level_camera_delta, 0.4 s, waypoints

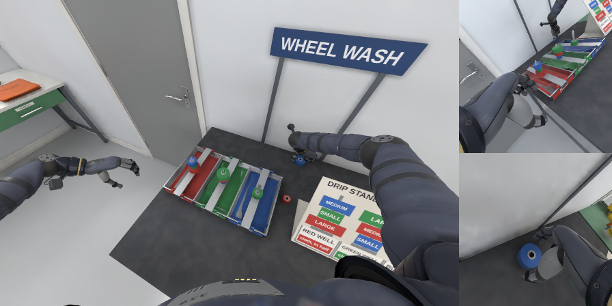R 389 678 532, -2 99 10, 99 0 15, 75, tips 15 2 124, 24 92 125, 7 92 126, -10 41 66, -21 39 59. L -402 548 325, 35 93 -5, -75 25 -61, 60, tips 15 -9 124, 21 -84 125, 4 -84 125, -13 -84 122, -27 -86 109. Base. Head -8 50. Camera 714, 0 77 64, 100 0 0

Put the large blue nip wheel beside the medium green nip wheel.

R500518501500500500499t500500500i500500500m500500500r500500500l500500500 L500500500500500500499t500500500i500500500m500500500r500501500l500501501 B500500500
